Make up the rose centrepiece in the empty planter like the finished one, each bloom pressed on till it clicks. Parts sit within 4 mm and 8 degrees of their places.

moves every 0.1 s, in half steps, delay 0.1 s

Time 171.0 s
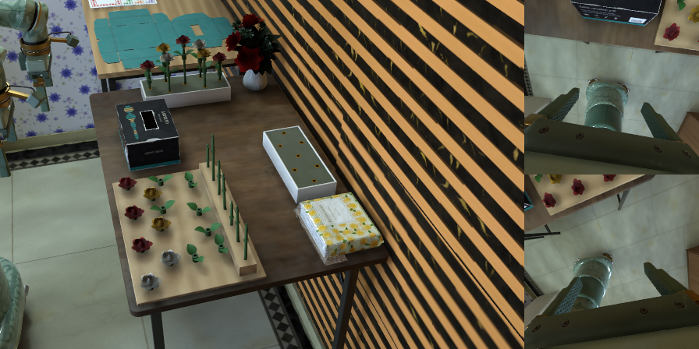C539 R376692500499600500521500402110e335620443 L371707583501600500520500402110e302653608

hold
L502498501500502500500
L510492497499508497500
L521484495498518493500e516492519
L534474494498530489500e529486536
L543468495499544487500e540478547
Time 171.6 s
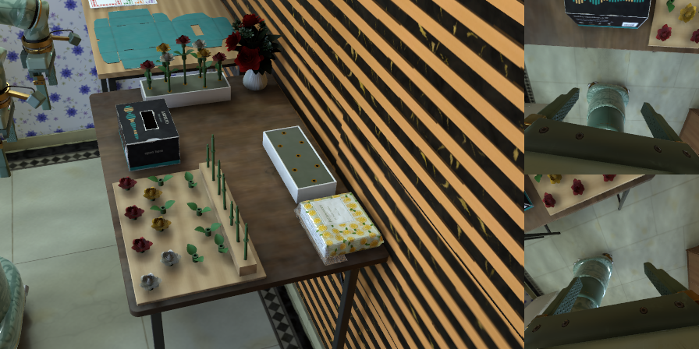C539 R376692500499600500521500402110e335620443 L373705583503600500514499401110e304653609

L546464498499554485500e547468556
L543464505500560487500e552458566
L536466518503564491500e555446576
L528472538507566494500e555436582
L520478561509564499500e550424589
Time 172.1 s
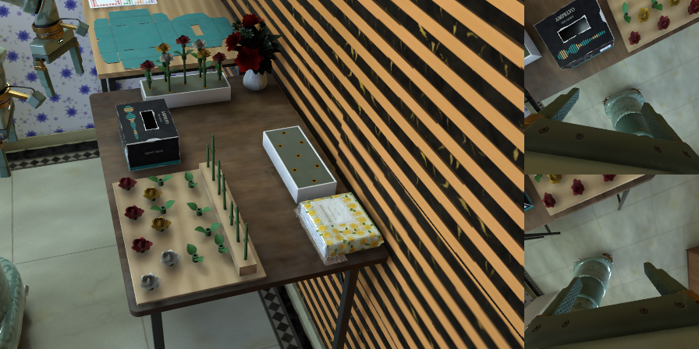C539 R376692500499600500521500402110e335620443 L385695584514599497458503409110e317643625

L512482583511558506500e544416589
L506484605509552510500e532410587
L500482621508542512500e520406584
L494480632507532511500e508406582
L491476633504522512500e499412572
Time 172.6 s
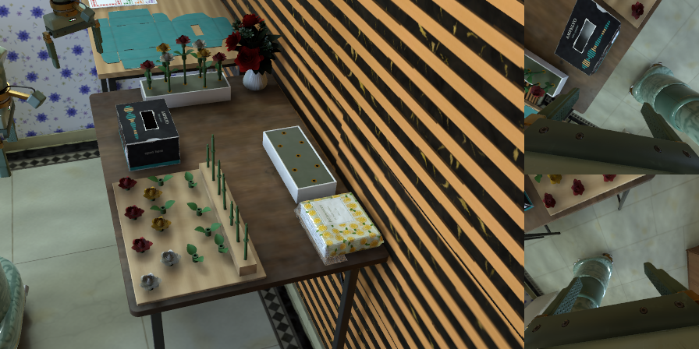C539 R376692500499600500521500402110e335620443 L388691606508600500423507437110e326621649

L487472625500514511500e491420563
R498498499 L486472612499508508500e487430553
L486476595e484444543
L488480572499500502500e484458532
L490484550499500502500e488472521
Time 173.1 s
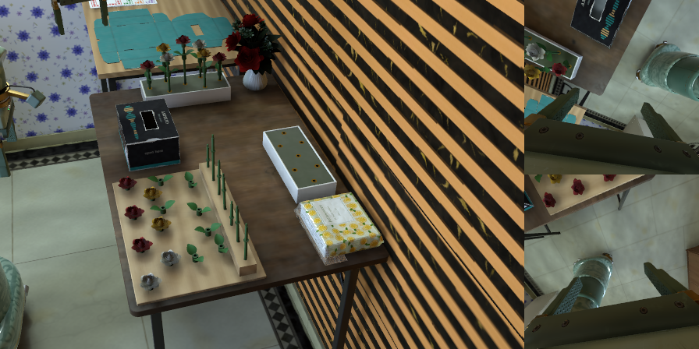C539 R376692500499600500521500402110e335620443 L384685638501600501415501448110e323601665

L495490526499500502500e495484509
hold
L500500500
L500500500
hold
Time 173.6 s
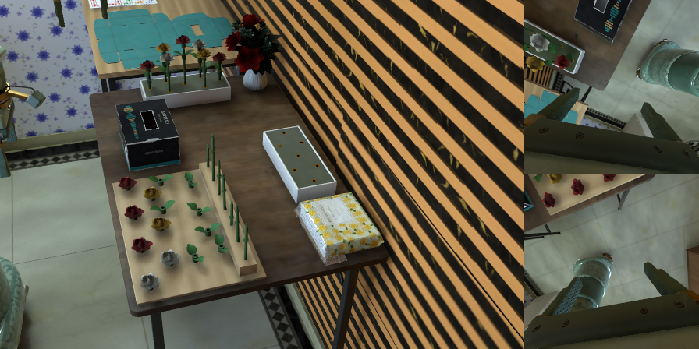C539 R376692500499600500521500402110e335620443 L383683645500600500415500448110e322597668

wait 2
B501500498
B503501494
B505502489
B507503484
B510504479
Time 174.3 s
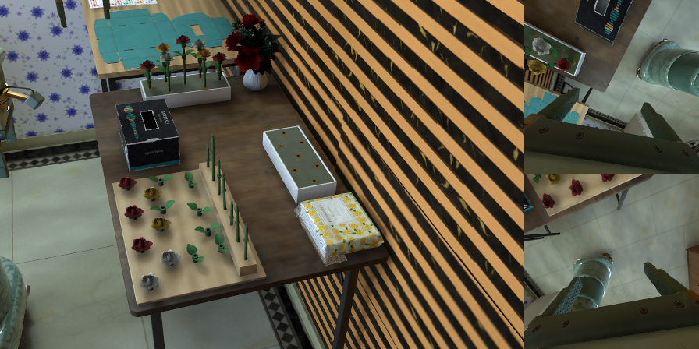C539 R376692499500600500520500402110e334620443 L385683644500600500414500448110e325597667

B513505474
B515506469
B516506464
B518507460
B521508456
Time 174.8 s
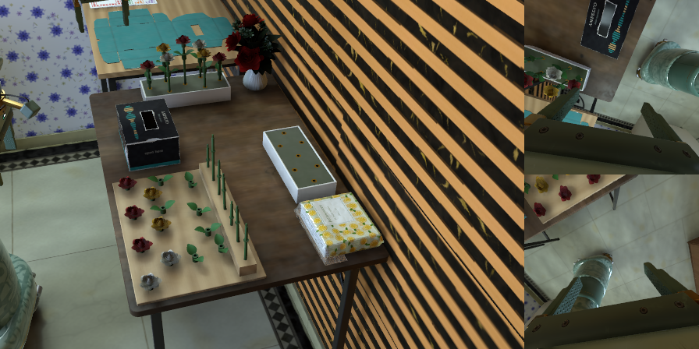C539 R376692493500600500510500401110e329620441 L399683637500600500410500457110e342597665

B523508453
B524508449
B526509446
B527510443
B528510441
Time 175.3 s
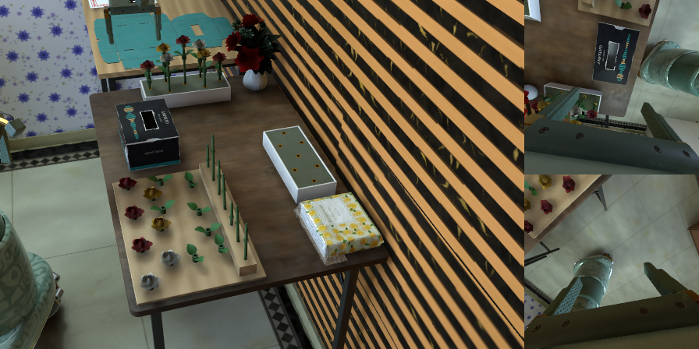C539 R375692481500600500490500400110e319620438 L425683617500600500403500475110e373597657

B529510439
B530510437
B530511436
B530511436
B530510436
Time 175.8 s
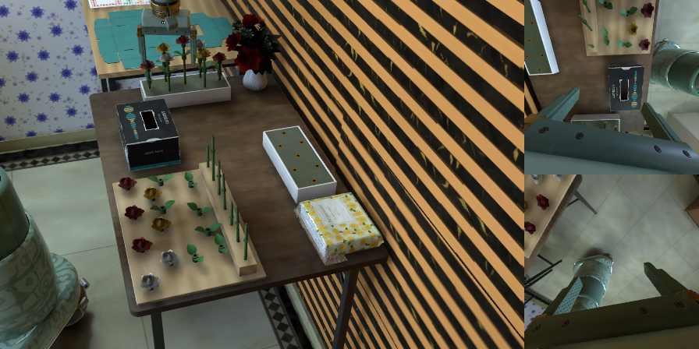C539 R370692467500600501468500405110e306620438 L450683587500600500400500498110e409597638

B531510436
B531511436
B530511437
B529510439
B528509442
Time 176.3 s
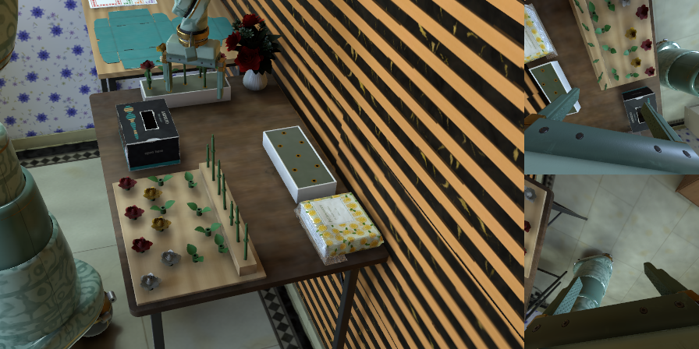C539 R363692455500600501448500414110e292620442 L467683556500600500402500520110e440597611

B526509444
B525509446
B524509449
B523508453
B521508456
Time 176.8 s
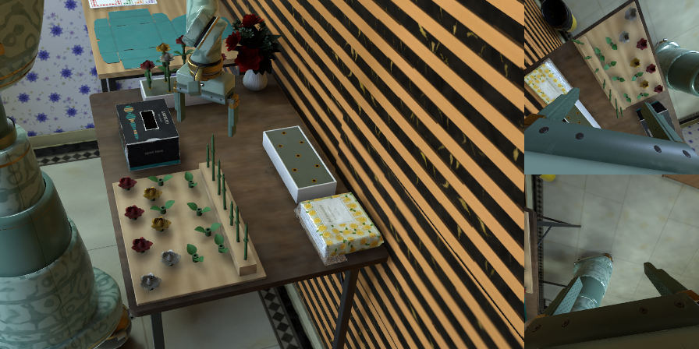C539 R352692444500600501430500429110e282620447 L477683518500600500409500542110e462597582

B518507460
B516506465
B514505470
B512505474
B510504479
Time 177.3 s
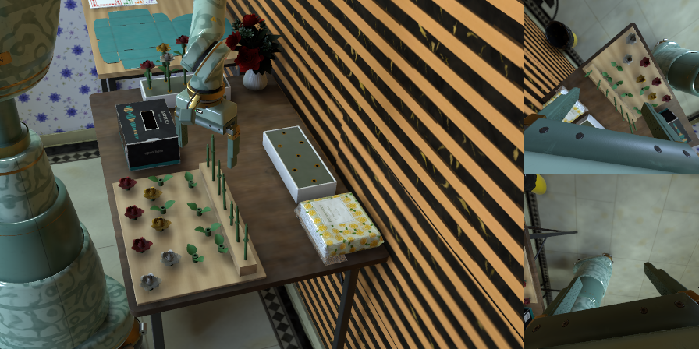C539 R345692439500600501421500439110e275620452 L478683496500600500416500554110e472597560

B508503484
B505502489
B502501494
hold
hold
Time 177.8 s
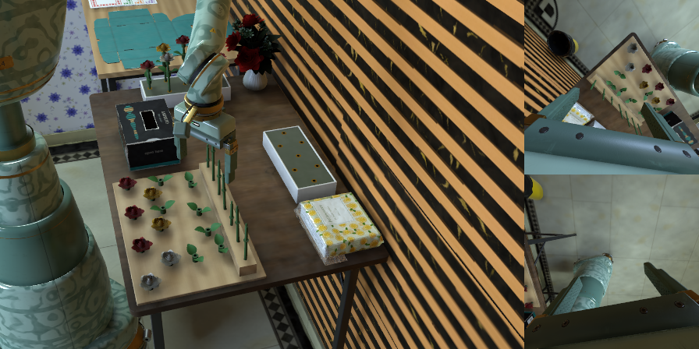C539 R341692437500600501417500444110e273620454 L478683485500600500419500559110e476597551

hold
hold
hold
hold
R499498502e498504499 L499498502e502502501
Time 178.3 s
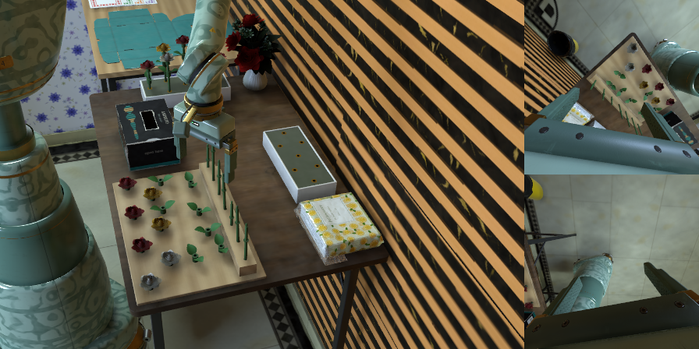C539 R341692437500600501417500444110e273620454 L478683485500600500419500559110e476597551

Re497508497 Le503504503
R500498500e496510494 L500498500e505508504
Re496512494 Le507510505
Re496514494 Le506510507
Re496516494 Le506512507
